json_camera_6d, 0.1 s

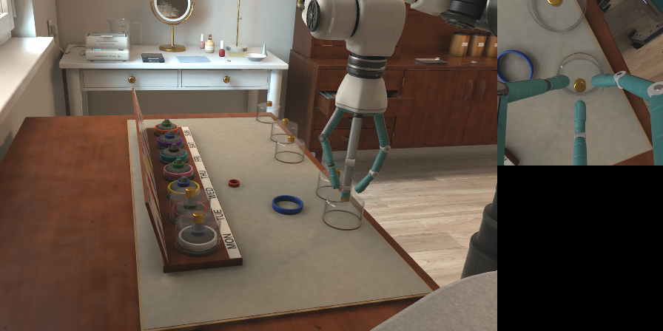R 175 39 847, -6 91 40, 69 33 -64, 31, tips 0 -22 199, 19 11 199, -19 11 199. Base. Camera 438, 6 -92 -40
{"arm": {"position": [0.175, 0.039, 0.847], "rotation": [0.718, -0.239, 0.654, 0.694, 0.327, -0.642], "gripper": 0.031, "thumb": [0.000, -0.022, 0.199], "index": [0.019, 0.011, 0.199], "middle": [-0.019, 0.011, 0.199]}, "base": [0.000, 0.000, 0.000]}

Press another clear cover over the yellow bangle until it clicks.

{"arm": {"position": [0.174, 0.051, 0.852], "rotation": [0.717, -0.238, 0.655, 0.694, 0.327, -0.641], "gripper": 0.026, "thumb": [0.000, -0.020, 0.199], "index": [0.018, 0.011, 0.199], "middle": [-0.018, 0.011, 0.199]}, "base": [0.000, 0.000, 0.000]}
